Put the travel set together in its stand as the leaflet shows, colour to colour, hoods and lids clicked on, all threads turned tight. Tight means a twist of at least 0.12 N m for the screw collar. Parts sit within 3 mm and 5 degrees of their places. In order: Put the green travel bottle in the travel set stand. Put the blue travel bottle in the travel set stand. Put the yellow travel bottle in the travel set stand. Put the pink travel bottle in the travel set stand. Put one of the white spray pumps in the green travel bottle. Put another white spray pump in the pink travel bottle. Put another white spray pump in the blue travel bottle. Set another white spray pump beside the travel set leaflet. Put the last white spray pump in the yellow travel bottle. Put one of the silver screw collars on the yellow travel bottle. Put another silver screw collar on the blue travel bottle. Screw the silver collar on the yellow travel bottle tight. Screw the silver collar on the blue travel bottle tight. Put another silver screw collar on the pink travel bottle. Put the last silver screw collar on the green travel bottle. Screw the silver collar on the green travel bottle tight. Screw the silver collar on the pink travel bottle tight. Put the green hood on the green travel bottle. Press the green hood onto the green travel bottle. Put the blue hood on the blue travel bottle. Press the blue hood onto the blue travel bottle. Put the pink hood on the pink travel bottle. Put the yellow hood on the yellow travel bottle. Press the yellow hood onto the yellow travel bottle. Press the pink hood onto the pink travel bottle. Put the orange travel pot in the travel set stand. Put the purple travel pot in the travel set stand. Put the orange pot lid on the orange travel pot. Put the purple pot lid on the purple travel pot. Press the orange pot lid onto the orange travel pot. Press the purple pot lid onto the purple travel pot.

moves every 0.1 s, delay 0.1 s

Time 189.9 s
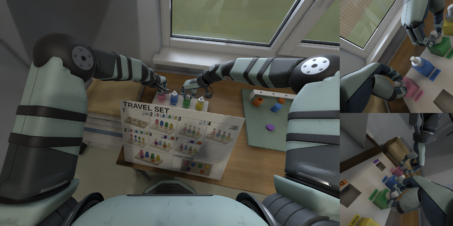C558 R522636361501600499411501546017t512525604i520556605m505553605r491534553e578547302 L489634371500600500455500411018t514477604i520447605m505445605r492466552e450538303 E500557

R500499500500554500500t503510497m500496498r500500498 L498500501500555499500r500500498
R500499500501553500500r500500498 L498499501500554499500r500500498
R500498500501546500500t502506498i499496499m500498499 L498499500501547500500t499493498i499503499m500504498
R499498499501526500500t500502500i500499500m500499500r500500501 L497499498501526500500t500498500i500501500m500501500r500500501e497532506
Rt499500500i500501500m500501500 Lt500501500i500499500m500499500
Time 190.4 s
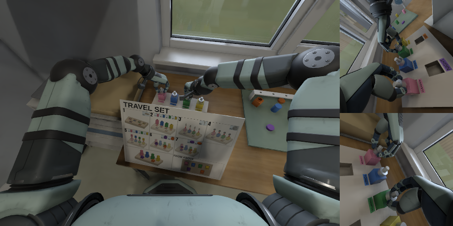C558 R522636361500600499483501599017t512525604i520556605m505552604r491534550e571543302 L489634372501600500401501484018t514477604i520448605m506446606r492466549e444557309 E500557

Rt500499500m500501500
R501500499i500501500m500501500 Lt500501500i500499500m500499500
Rt500499500i500501500m500501500 L500500499t500501500i500499500
Rt500497500i500504500m500504500 Lt500504500i500496500m500496500
Rt500493500i500506500m500508500r500500501 Lt500507500i500490500m500492499r500500502
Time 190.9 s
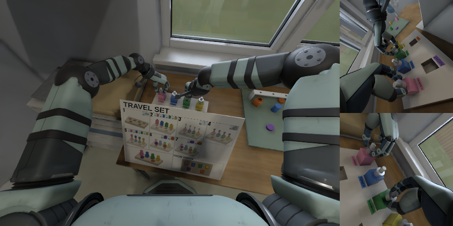C558 R522636361500600500491500600021t511523604i520558605m505554605r491534552e568543303 L488634372501600500400501491022t514479604i521446605m506444606r492466550e443559309 E500557

Rt501494500m500508500r500500502 Lt499506500i499491500m500494499r500500503
Ri500502500r500500503 Lt499503500i499495500r500500504
Rt501498500
R500499499500495500500 L500499499500495500500r500500502
R500499499500481500500 L501499499500481500500
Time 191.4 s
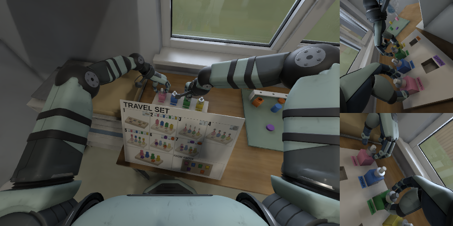C558 R522636361500600500491500600034t512517604i520563605m505563605r491534555e569543303 L488634372501600500400501491036t513485604i520437605m506437605r492466554e443559309 E500557

R500499499500467500500 L501499498500467500500
R501499499500457500500e526509495 L501499497500457500500
R500499499500452500500 L501499497500452500500
R500499499500450500500 L501499498500450501500
R500500500500450500500t500502500i500498500m500498500 L500499498500450501500t500497500i500502500m500502500e518484494
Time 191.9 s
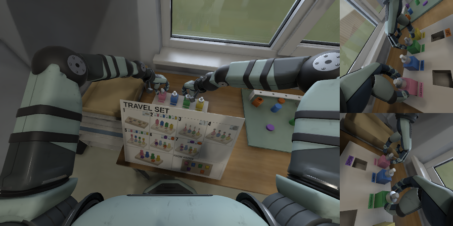C558 R521636361501600499430501572035t512516604i520563605m505563605r491534555e579546301 L489634372501600500429501430036t513485604i520437605m506437605r492466555e445541304 E500557

R500500500500450500500t500505500i500495500m500496500 L500499498500451501500t500495500i500505500m500504500
R499500499500449500500 L500499499501451500500t500495500m500504500
R499499498500449500500t500504500i500495500m500496500 L500499499501450500500t500495500i500505500m500504500
R499499498500456500500t500503500i500495500m500496500 L500499499500455500500t500496500i500505500m500504500
R499499498500474499500t500503500i500495500m500496500 L501499498500473500500t500496500i500505500m500504500
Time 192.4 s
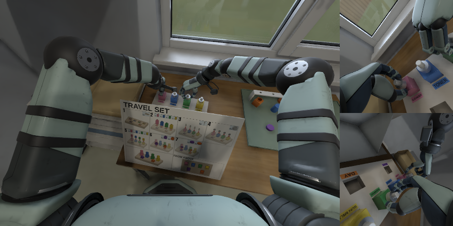C558 R522636361500600500401500490025t513521604i520558605m505558605r491534555e568555307 L489634371501600500509500400025t513479604i520442605m506442605r492466555e461541302 E500557

Rt500503500i500495500m500496500 Lt500496500i500505500m500504500
Rt500499500i499500500m500496500 Lt499500500i500502500m499500500
R499499498499503500500m500496500 L498500499500503501500t500496499i500502499m499501499
R500500498500512500500m500496500 L499500499500511501500t501491498i499503499m500503499r500500498
R500500499500524500500m500498500 L499500500500523500500t502488496i499505498m500505498
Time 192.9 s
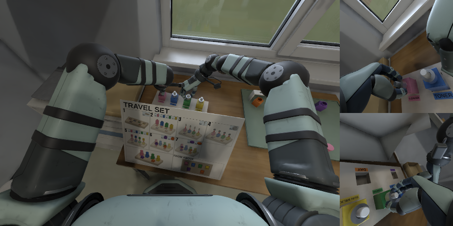C558 R521636361501600499402500478021t512520604i520556606m505553605r491534555e567555307 L489634371500600500521500402020t512478605i520446605m505444605r492466555e462541302 E500557

R500499498500538500500t500505499i500497499 L498500499500538499500t501489497r500500497
R499499498500549501500t501507499i500496499m500500499r500500498e530486487 L498500499499549499500i499507498m500506498
R499498498501554501500 L498500499500554500500r500500498
R500499499501554500500t502506499i500496499m500499499r500500498 L498500500500555499500m500505499r500500498
R499499499500554500500t502506499i499495499r500500498 L498500500500555499500r500500498
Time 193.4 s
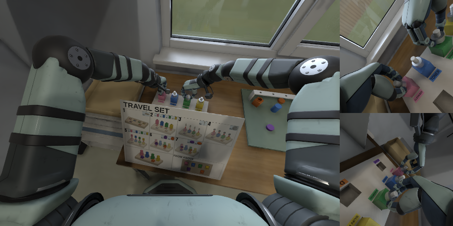C558 R522636361500600499410501545018t511523604i520555605m505551604r491534554e578548302 L489634372500600500457500410018t514476604i519446605m505445605r492466552e449539303 E500557

R499499499500554500500t503507499i499494499r500500498e488494502 L498500501500555499500
R499499499501553500500t503508498m500498499r500500498 L498499501500554499500r500500498
R499499499501548499500t502505499i499495499m500499500 L498500500501548499500t500493498i500504499m500503499
R499498500501528499500t500501499i500498499r500500501 L498500499501528500500t500498500i500501500m500501500r500500501
Rt500499500i500500499m500501500 Lt500501500i500499500m500499500
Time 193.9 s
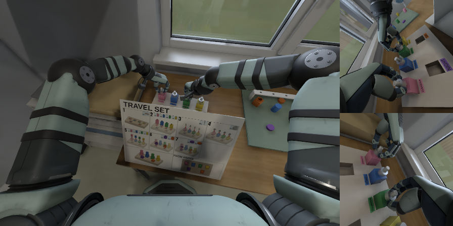C558 R522636360500600499488501599016t511524604i520556606m505550604r491534551e569543303 L488634372501600501401501489019t514477604i520446605m505445605r492466549e444559309 E500557

Rt500499500i500501500m500502500 Lr500500501
Rt500499500i500502500 Lt500501500i500499500m500499500
Rt500499500m500503500 Li500499500m500499500
R499500499t500496500i500503500m500504500 Lt500503500i500496500m500496500
Rt501493500i500506500m500509501r500500501 Lt499506500i500493500m500494500r500500502
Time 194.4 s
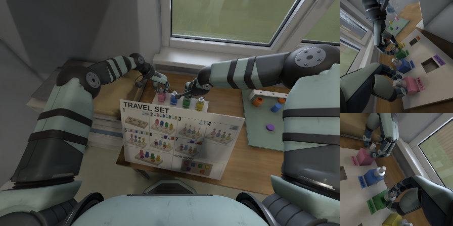C558 R522635361501600500491500600020t511522604i520557605m505552604r491534552e568543303 L488634372500600500400500491022t514478604i520444605m505443605r492466550e443560309 E500557

Rt501495500m500509501r500500502 Lr500500504
Rm500507501r500500502 Lr500500504
Rr500500502 Lr500500503
Rt501499501
R500500499500490500500m500501500 L500499498500490500500r500500501e495490498
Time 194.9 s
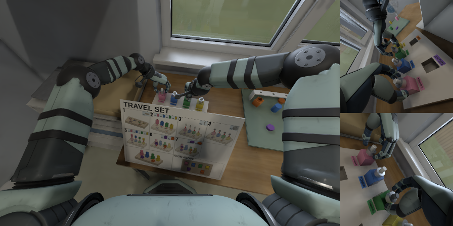C558 R522635361501600500491500600034t512516604i520563605m505562605r491534554e568543303 L488634372500600500400500491034t513484604i520437605m505437605r492466554e444560309 E500557

R500500499500475500500 L501499497500475500500
R501499499500462500500 L501498497500462500500
R501499499500454500500e525510495 L501498497500454500500
R501499499500451500500 L500499497500451500500
R500500500500450500500t500502500i500499500 L500499498500450501500i500501500
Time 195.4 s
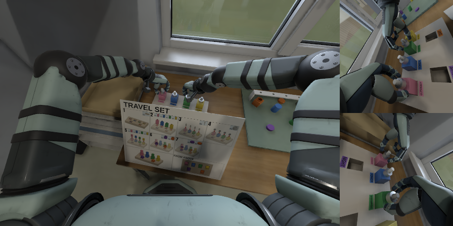C558 R522636361501600499446501584035t512515605i520563605m505563605r491534555e578545301 L489634372501600500416501445035t513484604i520437605m505437605r492466555e441547306 E500557

R499499500500450500500t500505500i500496500m500497500 L500499499500450501500t500496500i500504500m500504500
R499499499500449500500t500506500i500495500m500496500 L500499499501450500500t500495500i500505500m500505500
R499499499500450500500t500506499i500495500m500496500 L500499499501451500500i500505500m500505500
R499499499499450500500t500506499i500494500m500496500 L501499499500451500500t499496500i500506500m500505500
R499499498499462499500t500505500i500495500m500496500 L501499499500462500500t499496500i500506500m500505500
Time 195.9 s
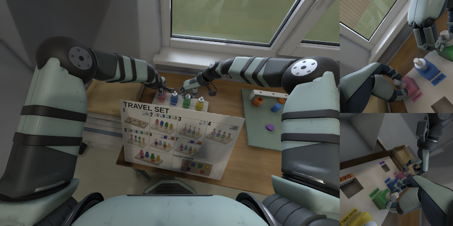C558 R521636361500600500400500501024t513522605i520558605m505559605r491534555e569553306 L489634371501600500499500400025t513480604i520442605m505442605r492466555e457541303 E500557

R500499497500482499500m500496500 L500499498500481500500t500496500i500506500m500505500
R500499497500496500500t500498500i499500499m500496500 Lt500501500i500506500m500500499
Rm500496500 Lt501498499i500501499m500502499
R499500498500506500500m500495500 L499500499500506501500t501493499i499502499m500503499
R500500499500516500500t500502500m500501500 L499500500500515501500t501488497i499504498m500506498r500500497
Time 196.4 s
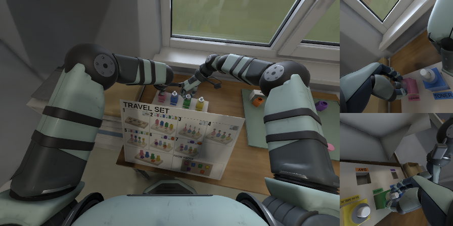C558 R521636361500600500403500476022t512521605i520557605m505553605r491534555e566555307 L489634371501600500524500403021t512479604i520447606m506445605r492466555e461542303 E500557

R500499499500530500500t501508499i500498500m500500499 L498500500500529500500t501491498m500504499
R500499498500543500500t501507499m500499499r500500498 L498500499500543499500t500492498m500504499e461496504
R499499498500551500500i500497500e529487487 L498500499500552499500i499505499m499505499r500500498
R499499498500554500500t501505499i499496499m500497499r500500498 L497500499500554499500t499491498r500500498
R499499499501555500500t501506498i499495499r500500498 L498500500500555499500t499489497i499506498m500506498r500500498
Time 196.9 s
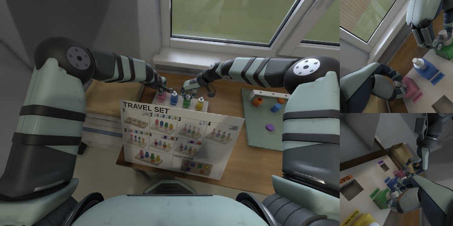C558 R522636361501600499409501542019t512524604i520557605m505553605r491534553e579548302 L489634372500600500458500409019t513477604i520447605m505445605r492466552e445541304 E500557

R500499500501555500500t501507498i499495499m500497499r500500498 L498500500500555499500m500506498r500500498
R500499500501554500500t502509498i499494499r500500498 L498500500500555499500r500500498
R500499500501553500500m500496499r500500498 L498500501500554499500r500499498
R499499500501540500500t501505499i500497499m500498499r500500499 L498500500501541500500t500494499i500503499m500503499r500500499
R499499500501519500500t500499500i500500499m500501500r500500501 Lt500501500i500500501m501500500r500500501
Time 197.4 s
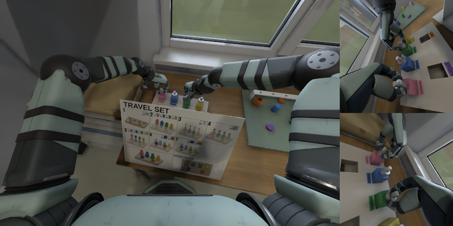C558 R522636361501600499482501598018t512524604i520556606m505552605r491534550e570544303 L489635372501600500402501482018t513477604i520447605m505446605r492466548e443558309 E500557

R500499499i500501500 Li500499500m500499500
Rt500499500i500501500m500501500
Rt500499500i500501500m500501500 L500500498t500501500i500499499m500499500
Rt500499500i500501500m500502500 Lm500499500
Rt500495500i500505500m500505500 Lt500505500i500495500m500494500r500500501
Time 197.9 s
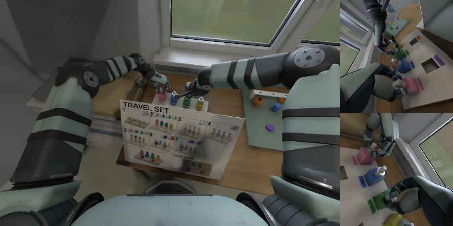C558 R522636361501600500491500600021t511523604i520558605m505554605r491534552e568544303 L488635372500600501400500491022t513479604i520446605m505444606r492466550e443559309 E500557

Rt501494500i500506500m500508500r500500502 Lt500507500i500492500m500493500r500500503
Rt501494500i500504500r500500503 Lt500505500r500500504
Lr500500504
Rr500500502
R500499499500492500500e508505500 L500499498500492500500r500500502
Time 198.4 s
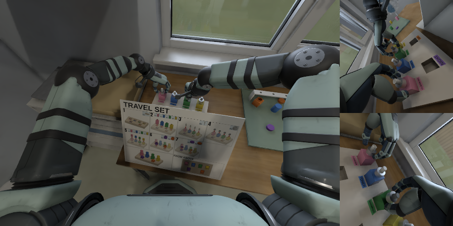C558 R522636361501600500490500600034t512516604i520563605m505562605r491534554e569544303 L488635372500600500400501490035t513485604i520438605m506437606r492466553e443559309 E500557

R500499499500477500500m500501500 L500499498500477500500
R501499499500463500500 L500498497500463500500e492469493
R501499499500455500500 L501498496500455500500
R500499499500451500500 L501499497500452501500
R500499500500449500500 L501500499500450501500
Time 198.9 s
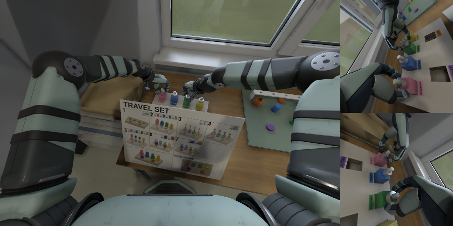C558 R522636361501600499447501585035t512516604i520563605m505563605r491534555e578545301 L488634372501600500415501447036t513485604i520437605m506437606r492466555e440547306 E500557

R500500500500449500500t500504500i500497500m500497500 L501500499500450500500t500496500i500503500m500504499
R500500499500450500500t500505500i500495500m500496500 L501499499500451500500t500495500i500504500m500506499
R499500498500450500500t500505500i500495500m500496500 L500499499500450500500t500495500i500504500
R499499499500450500500t500504500i500495500m500496500 L500498499501450501500t499495500i500504500m500505500
R499499498499461499500t500504500i500495500m500496500 L500498498501460501500i500504500m500504500
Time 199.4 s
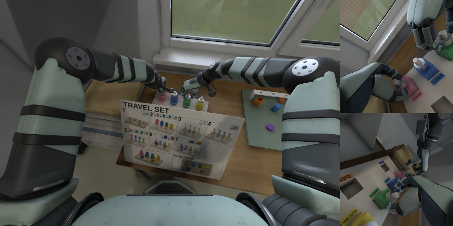C558 R522636361500600500401500511027t512520604i520559605m505560605r491534555e573551304 L489634371501600499489500401027t513481604i520441605m506442605r492466555e452540303 E500557

R499499498499480499500t500504500i500495500m500496500 L501499498500479500500t500496500i500504500m500504500
Rt500504500i500499500m500496500 Lt500496500i500504500m500505500
R499499498500500500500t500499500m500496500 Lt500501500i500504500m500499500
R499499498500505500500m500496501 L499500499500506500500t500497499i500501500m500501499
R500499498500514500500m500498501 L499500499500515500500t501492497i499502499m500503498r500500498
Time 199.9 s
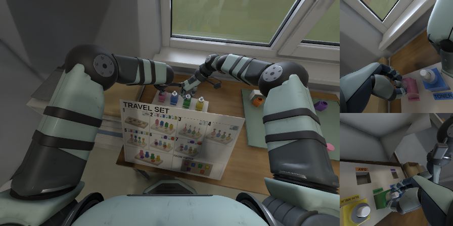C558 R521636361501600499403501475021t512522605i520556606m505554605r491534555e566556307 L489634371501600500525500403020t512478605i520445605m506445605r492466555e461543303 E500557

R500499499500528500500t501507498i500497499m500500499 L498500499500528500500t501489497i499502499m500504499
R500499498501543500500t501509498i499496499r500500498e530486489 L498500499500542500500t501492498r500500497e463496503
R500499498501551500500t501507499i499497500m500499499 L498500499500550500500t500493499i499504499
R500499498501554500500t501506499i499496499m500498499r500500498 L498500499500554499500t500493499m499505499r500500498
R499499499501555501500t502507499i499494499m500497499r500500498 L498500500500555499500t500491498i499505499m499505498r500500498
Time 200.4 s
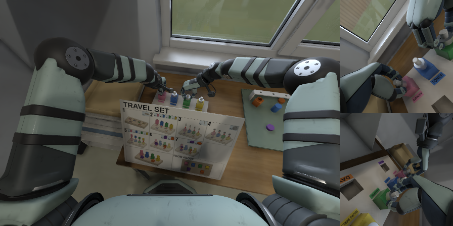C558 R522636361501600499409501540019t512524604i520556606m505554605r491534554e579548302 L489634371500600500460500408019t513476604i520444605m506445605r492466552e445541304 E500557

R500499499501555501500t502508498i499494498r500500498 L498500500500555499500t500490497i500506498m500506498r500500498
R500499500500554500500t502509498i499494498m500496499r500500498 L498500500500555499500m500505498r500500498
R500499500500554500500t502510498i499493498r500500498 L499500500500555499500t499490497r500500498
R499498500501542500500t501505499i500497499m500498499r500500499e469500510 L498499500501542500500t500495499i499502500m500502499r500500499
R499499500501521500500t500499500i500500501m500501500r500500501 L499499498501520500500t500500501i499500500m499500500r500500501
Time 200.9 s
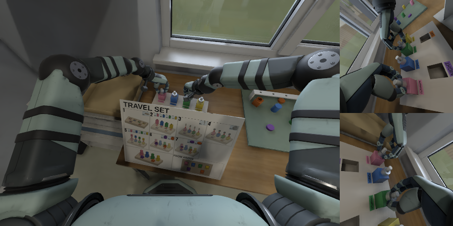C558 R522636361500600499473501596018t512524604i520556605m505552605r491534551e573544302 L488635372501600500404501473018t513476604i520445605m505446605r492466550e441554308 E500557

Ri500501500 Lt500501500i499499500m500499500
Rt500499500m500501500 Li500499500
R500499499500499500500t500499500i500501500m500502500 Lt500501499i500499500m500499500
Ri500502500 Lt500501500i500499500m500499500
Rt500495500i500505500m500506500 Lt500505500i500495500m500494500
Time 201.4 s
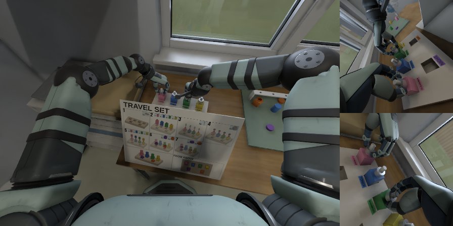C558 R522636361500600499491501600021t511522604i520557606m505554605r491534552e569545304 L488635372500600501400500491022t513478604i520443605m505444605r492466550e442559309 E500557

Rt501493500i500506500m500508500r500500502 Lt500506500i500494500m500493500r500500503
Rt501495500r500500503 Lr500500504
Rt501497500 Lm501497500
Lr500500502
R500499499500493500500 L500499499500493500500
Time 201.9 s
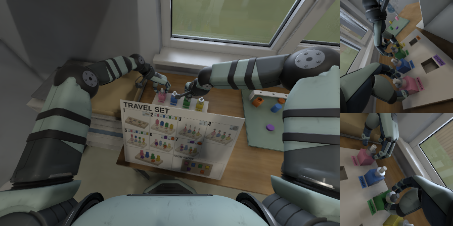C558 R522636361500600499490501600035t512516604i520563606m505563605r491534555e570545303 L488635372500600501400501490034t513484604i520437605m505437605r492466554e443559309 E500557

R500499498500478500500r500500501 L500499499500478500500r500500501e491483497
R500499498500465500500 L500499498500464500500
R501499498500456500500 L501498496500456500500
R500499499500451500500 L501499497500452500500
R500500500500450500500 L500499498500451501500
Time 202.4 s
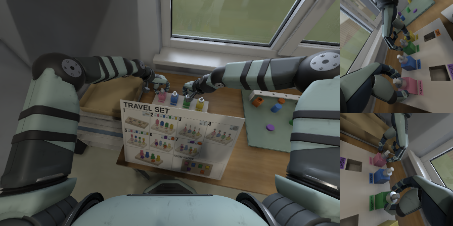C558 R522636361501600499441501581035t512515604i520564606m505563605r491534556e579546301 L489635372501600500420501441035t513484604i520437605m506437605r492466555e439546306 E500557

R500500500501450500500t500503500i500495499m500497500 L501499499500451501500t500498500i500503500m500503500
R500500500501449500500t500505500i500493499m500496500 L501499499500450500500t500496500i500505500m500505500
R500500499500449500500m500496500 L500499499501450500500
R499499498499450499500t500504500i500496500m500496500 L500499499501450501500t499496500i500505500m500505500
R499499498499459499500t500504500i500496500m500496500 L500499499500459501500t499497500i500505500m500505500
